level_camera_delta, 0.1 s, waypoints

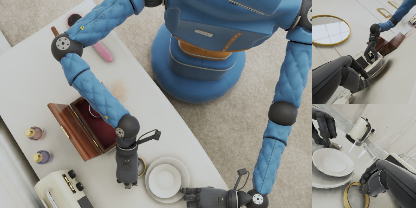R -78 1056 -85, -1 97 -25, -8 -26 -96, 0, tips 17 38 124, 24 56 125, 6 53 125, -13 42 57. L 96 1055 -138, -70 71 -4, 72 70 -6, 0, tips 16 -39 123, 24 -54 125, 6 -44 68, -13 -41 61. Camera 1078, 0 99 15, 100 0 0

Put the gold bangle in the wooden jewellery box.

R500479500500501501501t501508497i500496499m500495498r500499501 L500501500500499500500t502496499i500503499m500501499r500500499
